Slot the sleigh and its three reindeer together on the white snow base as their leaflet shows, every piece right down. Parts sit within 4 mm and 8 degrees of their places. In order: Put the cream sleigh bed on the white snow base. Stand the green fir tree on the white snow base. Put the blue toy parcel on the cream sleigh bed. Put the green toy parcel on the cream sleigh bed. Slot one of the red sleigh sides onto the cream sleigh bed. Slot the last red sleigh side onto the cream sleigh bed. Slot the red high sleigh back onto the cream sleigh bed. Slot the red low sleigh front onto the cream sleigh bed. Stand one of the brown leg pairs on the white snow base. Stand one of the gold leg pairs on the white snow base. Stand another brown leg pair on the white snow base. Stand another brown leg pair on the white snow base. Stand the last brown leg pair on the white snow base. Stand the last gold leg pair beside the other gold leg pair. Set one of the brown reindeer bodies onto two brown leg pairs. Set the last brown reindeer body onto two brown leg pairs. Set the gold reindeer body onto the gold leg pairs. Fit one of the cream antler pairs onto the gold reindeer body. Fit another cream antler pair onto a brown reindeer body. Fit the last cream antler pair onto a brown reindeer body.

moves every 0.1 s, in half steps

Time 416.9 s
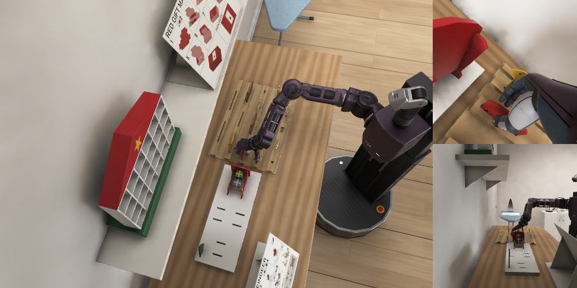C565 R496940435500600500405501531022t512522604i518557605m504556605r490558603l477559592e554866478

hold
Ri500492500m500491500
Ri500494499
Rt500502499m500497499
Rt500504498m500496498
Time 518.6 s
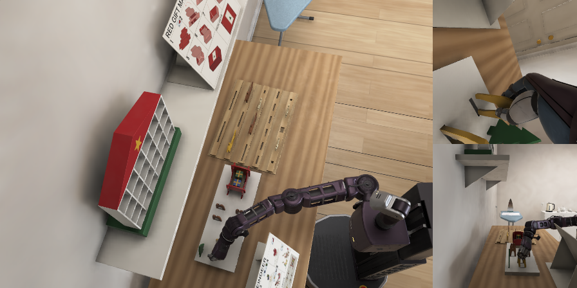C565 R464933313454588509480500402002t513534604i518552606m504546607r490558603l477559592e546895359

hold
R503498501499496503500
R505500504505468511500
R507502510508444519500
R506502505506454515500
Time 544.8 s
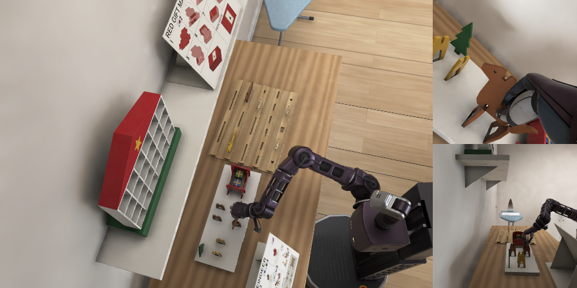C565 R488926352490599503404489525001t512532604i517546606m503546606r490558603l477559592e556865396

R502498499
R502498499501500502500
R502500499502500503500
hold
R501502497
R501504497
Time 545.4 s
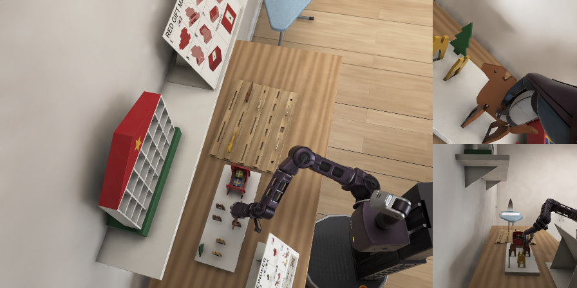C565 R488926352488599503404488525001t512532604i517546606m503546606r490558603l477559592e555865396

R502506499
R502508499
R502508499
R502508499
R503508498
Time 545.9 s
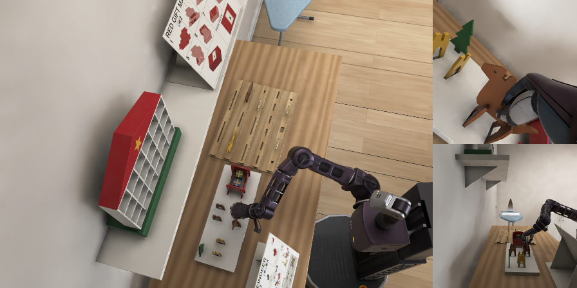C565 R488928352488599503404488525001t512532604i517546606m503546606r490558603l477559592e555866396

R503508498
R502508499
R501508497
hold
hold
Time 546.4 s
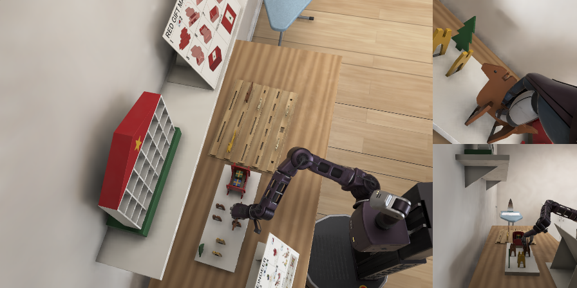C565 R488930352488599503404488525001t512532604i517546606m503546606r490558603l477559592e554868396

hold
R502500499t497489500i500508501m500509500
Rt497483498i499508500m501508499
Rt497483498i498508500m501508499
Rt499491499i500507500m500508500
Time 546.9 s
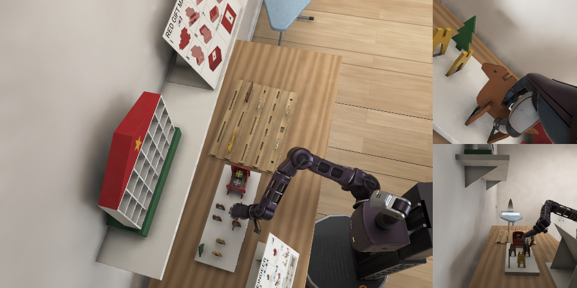C565 R488931352488599503404488525024t509517602i516554606m504554605r490558603l477559592e554868396

R503498498t500502501i501504500m499504501
Rt500506502
Ri501500499
Rm500499500
Rt500502500
hold
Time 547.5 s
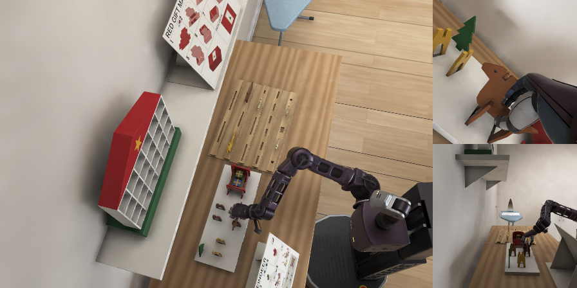C565 R488931352488599503404488525022t509522604i518557605m503557605r490558603l477559592e554868396

hold
R502484499t503499500m500501500e505486497
R503470501
R508456516502502499500
R514454539
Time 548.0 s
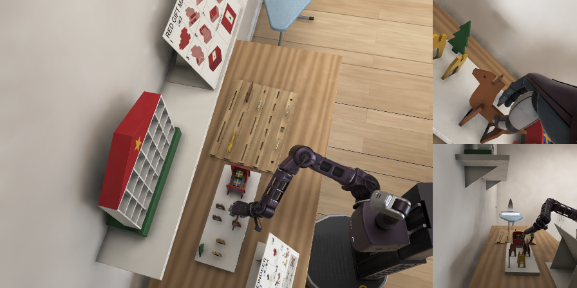C565 R489924354489599504404488526023t512521604i518557605m503557606r490558603l477559592e556864397

R524458571503504498500
R533468598505506497500e548480574
R541476617504508495500e557486584
R542480622504508495500e563496585
R542480622505508494500e565506581
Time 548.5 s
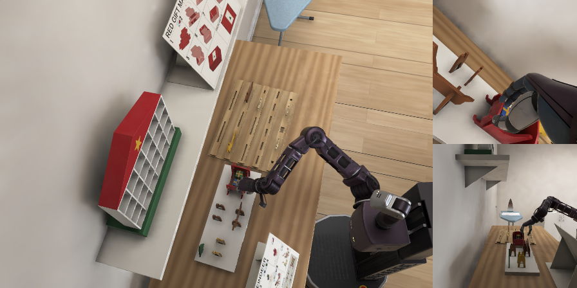C565 R497917381492599507405490531023t512521604i518557605m503558606r490558603l477559592e569861416

R540482623505508494500e569510576
R540482623507508496500
R540484623507508496500
R540490623505508494500
R540500620505508494500
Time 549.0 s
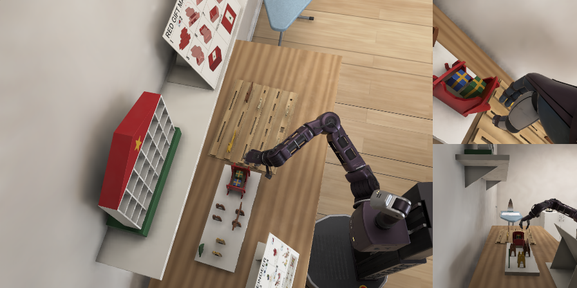C565 R507914413497599512407493537023t512521604i518557605m503558606r490558603l477559592e587866434

R537522611504508495500
R530540591505506497500
R521552559503504498500e527550525
R511550527e513542515
R503532508e502524506
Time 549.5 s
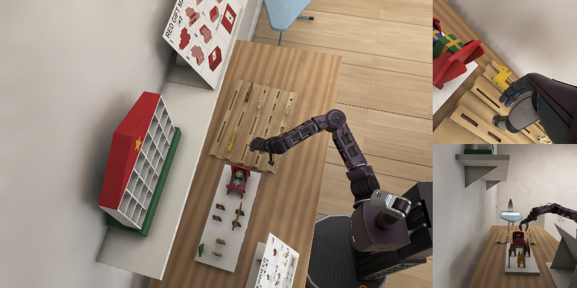C565 R513925431500599514408494540023t512521604i518557605m503558606r490558603l477559592e597878443

Re498508501
hold
hold
hold
B498497503
B493489510
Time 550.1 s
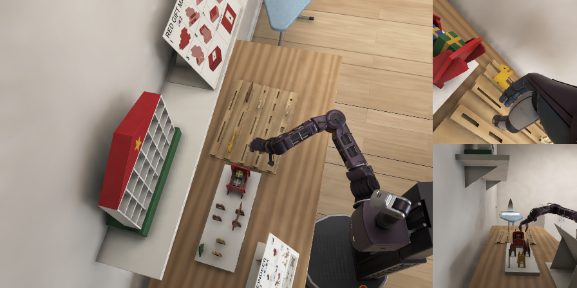C565 R513925430500599514408494539023t512521604i518557605m503558606r490558603l477559592e597879443

B485477521
R505500504500500500500 B478465531
B472455539
B469449544
B468447546
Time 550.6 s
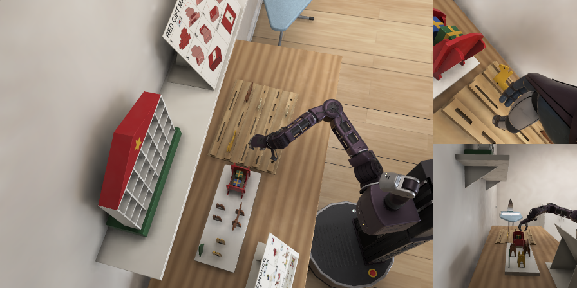C565 R514925436498599514404494527023t512521604i518557605m503558606r490558603l477559592e595879457

R500498496 B469449544
B472454540
B476462534
B483473525
B491485514
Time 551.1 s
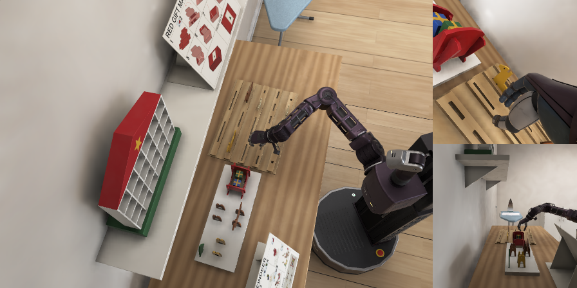C565 R513925440496599514401494515023t512521604i518557605m503558606r490558603l477559592e591879472

B501493504
B513492500
B522487500
B523486500
B515491500
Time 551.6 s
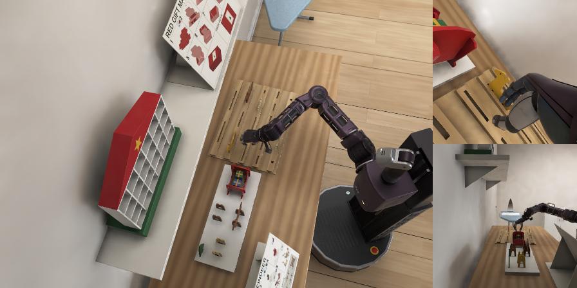C565 R503926442497599514401495515023t512521604i518557605m503558606r490558603l477559592e583879475

hold
hold
hold
hold
hold
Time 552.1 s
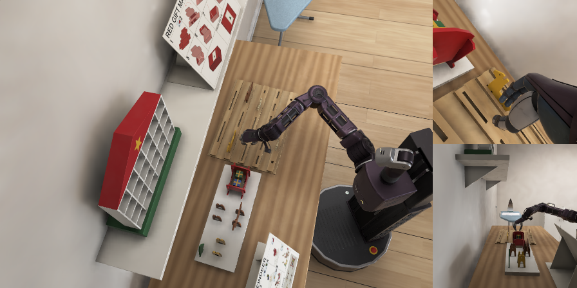C565 R503925442496599514401494515023t512521604i518557605m503558606r490558603l477559592e581879475

hold
hold
R503496520502502499500
R504494547
R505492581504504499500
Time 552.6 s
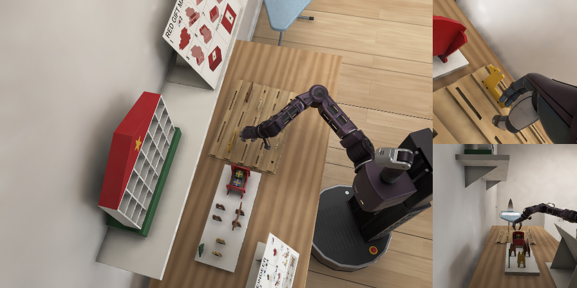C565 R504925448497599515401495516023t512521604i518557605m503558606r490558603l477559592e583880477

R506490604504506499500
R505488619505508496500
R506486627507508495500
R506486633507508495500
R507486635507508495500
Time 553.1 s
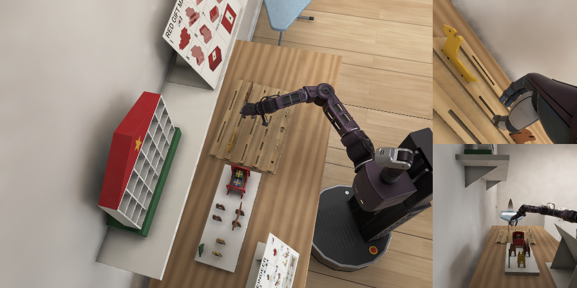C565 R505922480502598519402497522023t512521604i518557605m503558606r490558603l477559592e592888483

R507488635508510497500
R505490631508510497500
R507500631507508495500
R506512627507508495500
R505540611506508498500
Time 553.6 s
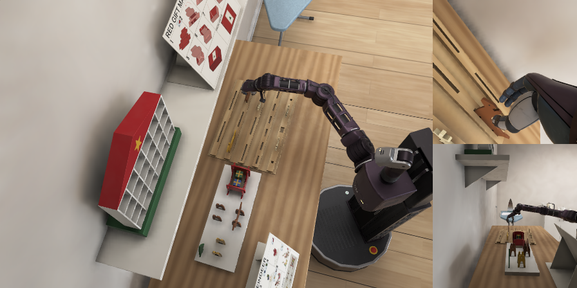C565 R507923514507597523404500529023t512521604i518557605m503558606r490558603l477559592e592888483

R502564586506506498500
R501572552
R499562522
R499536503
R501512497
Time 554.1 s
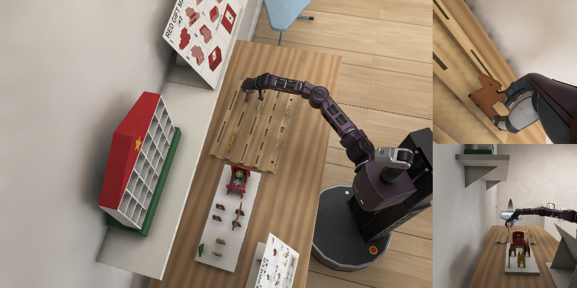C565 R507937524508597524405500531023t512521604i518557605m503558606r490558603l477559592e587890481

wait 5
R502500495
hold
hold
R501498497
hold
hold
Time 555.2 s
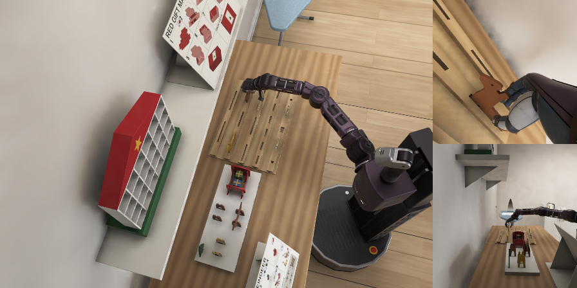C565 R507937524508597525405500531023t512521604i518557605m503558606r490558603l477559592e587890481

R502512499
R503526503
R503532503
R503528501
R501516497
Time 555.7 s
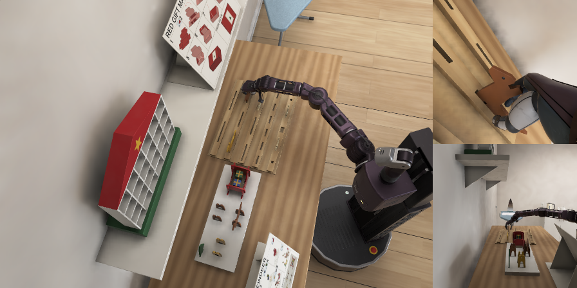C565 R507943525508597525405500531023t512521604i518557605m503558606r490558603l477559592e586892480

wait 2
R503498497
hold
Rt501511500i500492500m500491500
hold
Ri500492500m500490500
